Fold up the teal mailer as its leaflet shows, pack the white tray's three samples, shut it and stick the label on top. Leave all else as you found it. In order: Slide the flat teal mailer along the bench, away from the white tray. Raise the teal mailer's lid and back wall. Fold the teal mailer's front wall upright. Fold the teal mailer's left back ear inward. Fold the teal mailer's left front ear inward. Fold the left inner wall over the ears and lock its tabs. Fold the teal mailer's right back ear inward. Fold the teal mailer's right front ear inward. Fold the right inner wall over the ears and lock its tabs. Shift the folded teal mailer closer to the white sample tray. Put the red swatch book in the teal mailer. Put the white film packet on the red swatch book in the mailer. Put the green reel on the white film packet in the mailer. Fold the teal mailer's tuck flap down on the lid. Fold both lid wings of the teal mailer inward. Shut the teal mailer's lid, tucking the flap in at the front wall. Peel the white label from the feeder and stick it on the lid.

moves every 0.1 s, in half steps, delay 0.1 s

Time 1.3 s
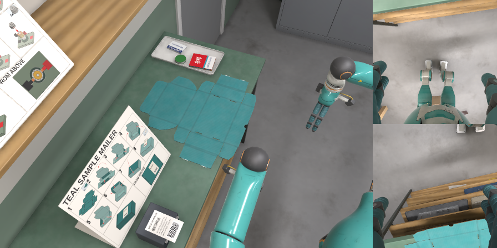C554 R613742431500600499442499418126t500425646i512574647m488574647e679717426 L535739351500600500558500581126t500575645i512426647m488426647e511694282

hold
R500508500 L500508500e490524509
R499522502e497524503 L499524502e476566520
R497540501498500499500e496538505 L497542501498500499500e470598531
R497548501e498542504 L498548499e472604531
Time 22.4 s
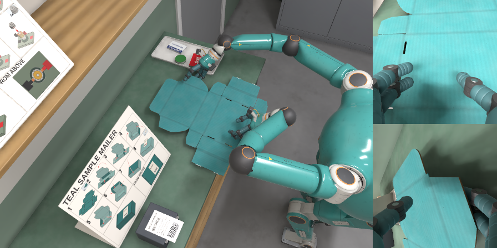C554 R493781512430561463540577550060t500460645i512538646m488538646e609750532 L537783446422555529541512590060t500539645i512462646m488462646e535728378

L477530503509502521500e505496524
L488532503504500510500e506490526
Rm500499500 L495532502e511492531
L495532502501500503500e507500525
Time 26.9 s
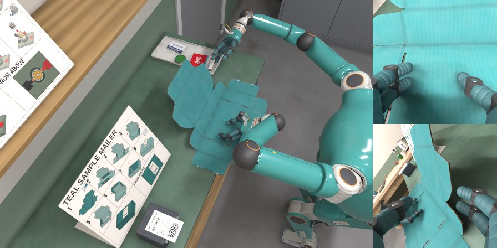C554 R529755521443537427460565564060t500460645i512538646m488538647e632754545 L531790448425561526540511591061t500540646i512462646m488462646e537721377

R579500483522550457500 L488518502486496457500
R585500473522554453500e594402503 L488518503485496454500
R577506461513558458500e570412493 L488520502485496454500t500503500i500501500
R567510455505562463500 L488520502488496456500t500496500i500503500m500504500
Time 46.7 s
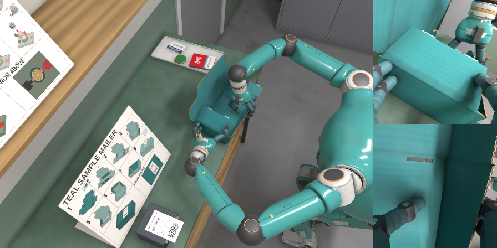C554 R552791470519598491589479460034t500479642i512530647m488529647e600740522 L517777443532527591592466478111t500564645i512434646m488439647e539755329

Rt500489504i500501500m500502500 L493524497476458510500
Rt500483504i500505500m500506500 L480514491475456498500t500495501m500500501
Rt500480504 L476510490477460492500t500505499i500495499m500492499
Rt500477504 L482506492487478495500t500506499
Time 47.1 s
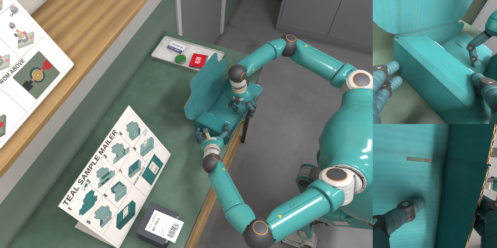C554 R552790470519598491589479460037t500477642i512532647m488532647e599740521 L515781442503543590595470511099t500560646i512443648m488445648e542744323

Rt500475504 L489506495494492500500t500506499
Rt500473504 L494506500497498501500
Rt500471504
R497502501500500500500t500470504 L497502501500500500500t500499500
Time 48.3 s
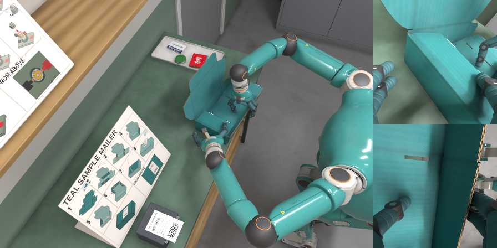C554 R552789469518598492590480461060t500458646i512534647m488535647e600739522 L513782441495550586591467524112t500566645i512437647m488438647e543737323

R499532502t500492500 L479504493481474490500
Rt500492501 Lt500495501
R501530503497500492500t500493501 Lt500494501
Rt500494502
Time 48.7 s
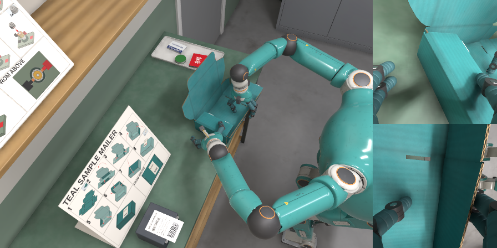C554 R552789469517598492590481461058t500460645i512534647m488535647e600739522 L510782440487560579585465540112t500566645i512437647m488438647e544727327

Rt500495502 L495506502t500493501i500502500m500502500
R502528501t500496502 L484506513494500498500t500487501i500510500m500510500
Rt500496502 L472504525492500494500t500486501i500511500m500512500
Rt500497502 L466504534491500492500i500511500m500511500
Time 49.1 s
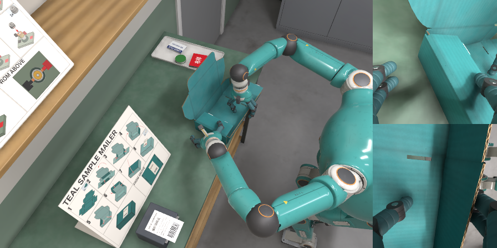C554 R552789469517598492590481460057t500461645i512534647m488535647e600739522 L509782441488562578584465541103t500562645i512442647m488443647e543727328

Rt500498502 L465504537491500492500t500490500i500511500m500512500
L467506538491500492500i500512500m500512500
Rt500498502 L467504536490500493500t500496501i500512500m500512500
Rt500499501 L478502526489492495500t500505501i500512500m500512500
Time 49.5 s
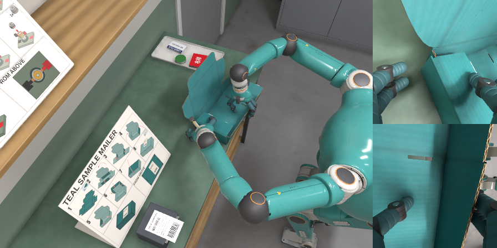C554 R552789469517598492590482460056t500462646i512534647m488535647e600739522 L503782448492567574582463543081t500555645i512456647m488457647e539728338

L493500512488484497500i500512500m500512500e503464529
Rt500499501 L501498507488480497500t500504500i500512500m500512500
L505498504487478499500i500512500m500512500
Rt500500502 L505498504487478499500t500490500i500501500m500501500
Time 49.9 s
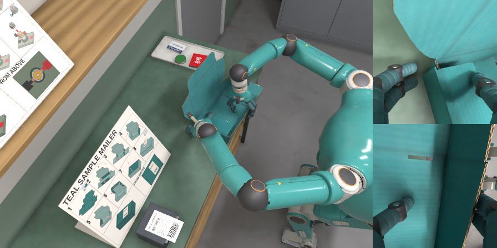C554 R551789470517598492590482460055t500462645i512534647m488535647e600739522 L501781450484574565575466557072t500561646i512471647m488472647e539720346

L503498503487478499500t500479500i500506498m500506498
L505498504489480500500t500468498i500513496m500513496
Rt500501502 L507500503490480502500t500462494i500521493m500521493
Rt500501501 L508500501492480503500t500468494i500519494m500519494e507478514
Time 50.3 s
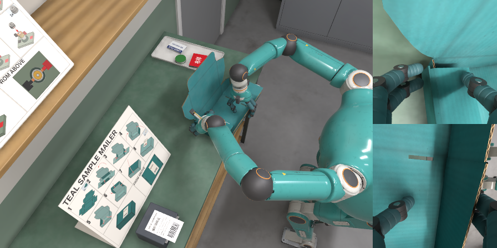C554 R551789470516598492590482460054t500463646i512534647m488535647e600739522 L503780451475578557565471570037t500536645i512482644m488483644e541712351

L508502501493482501500t500476494i500517496m500519495e502492512
L511500505495482502500i500518496m500521494e499498513
L515498506495482502500t500486496i500518495m500522493e502492516
L516498509495488502500i500517494m500519493e501492518
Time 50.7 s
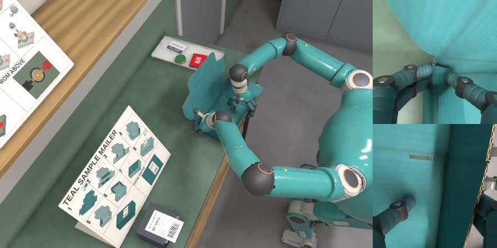C554 R551789470517598492590482460053t500464645i512534647m488535647e600739522 L503780450466580550557475578019t500524643i512490644m488487645e542711352

L517498516497496501500t500492499i500510497m500515495e502492516
L516496520499500502500t500499500i500507498m500512496
L517496520t500503501i500505498m500510497
Rt500496502 L516500518498502504500t500505501i500504498m500509497
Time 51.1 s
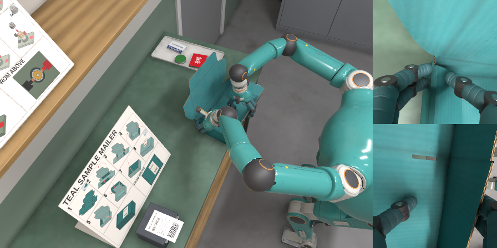C554 R552789470517598492590481460051t500467645i512536647m488535647e600739522 L505779451462580546554478582020t500523643i512488646m488485647e542709355

L512506514496502505500t500506502i500503499m500509497e497502512
Rt500494502 L509510510493502506500t500505502i500503499m500509497e495508513
L508512508492500508500t500504501i500503499m500508498e495508513
Rt500493502i500498499 L506518507490500509500t500503501m500507498e495506517
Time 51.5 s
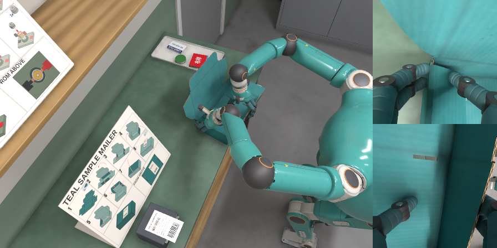C554 R552789470517598492589481460051t500467645i512536647m488535647e600739522 L505779452458580543554484582027t500529645i512486647m488483648e542709357

Rt500493502 L505522504487502510500i500503499e497502523
Rt500492502 L503526503486502512500t500502500i500502499e500498526
L504528502486500512500
Rt500492502 L504534502479500515500i500503499
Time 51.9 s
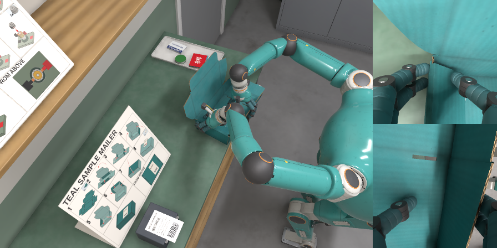C554 R552789470517598492590481460051t500466645i512535646m488535647e600739522 L505781452450578537555496583029t500531645i512485647m488484647e542709360

L503542503471502518500t500498500i500506498m500509497
Rt500492502 L501548503467500521500t500493499i500508498
Rt500492502 L502556501466500518500t500487498i500512496m500513496e492524564
Ri500500501 L499558497472500510500t500482497i500517494m500517494e489532547
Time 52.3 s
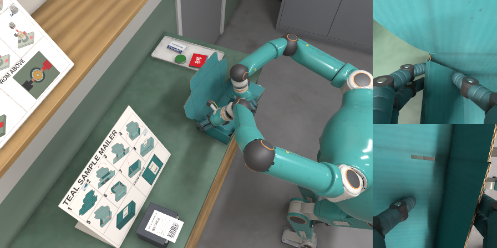C554 R552789469517598492590481460053t500464645i512534646m488535647e600739522 L506782452436574523554520582032t500531643i512481648m488483648e543708372

Rt500493502 L496558494481500503500t500484497
Li500520493
Lt500486498i500519493m500518493
L494556493484502496500t500487499m500517494
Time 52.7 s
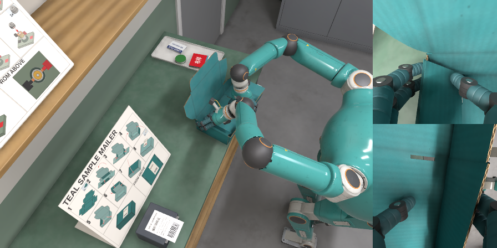C554 R552789469517598492590481460053t500464645i512535647m488535647e600739522 L506782453434572522553523582032t500530643i512480648m488483648e542709373

L493544495499504487500t500490499i500514495m500512495
L493528497516506477500t500497501i500501498m500498498
R498528499497494492500t500493502 L493512501528510470500t500503502i500489499m500487499
R500528500497490492500 L496496505534510471500t500504501i500485499m500484499
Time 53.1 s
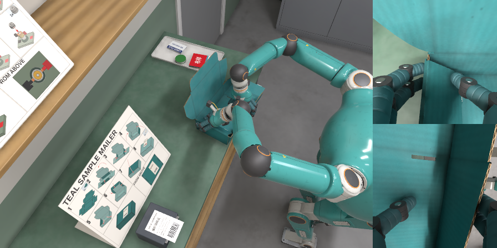C554 R552789470517598492590481460052t500466645i512535647m488535647e600739522 L506783453443576532556508582032t500530644i512480647m488481647e541710367

R504528502499482493500 L496490505528516479500t500505502i500485499m500485499
R505528504499474493500i500500499 L494494504518524488500t500504501i500493499m500493499e499512456
R504528506497470492500t500490502i500499499 L492502503512526492500t500503501i500498500m500498500
R504528506497470492500i500498499 L492504503511528494500
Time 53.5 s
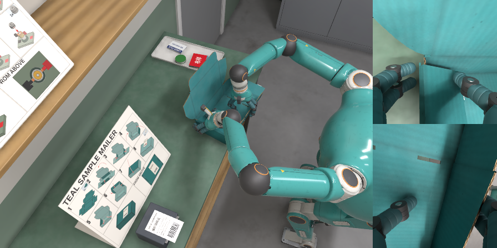C554 R552789471518598495594481473052t500466645i512537647m488535647e599739521 L506781454460575552567485573052t500535646i512466646m488466646e539715354

R502528505499474493500i500496499 L493506501513528495500
R503528503499482493500 L493506501513526495500i500501500
R503528503499488493500t500489502i500494499 L495504502508518497500t500499500
R502528501i500493499
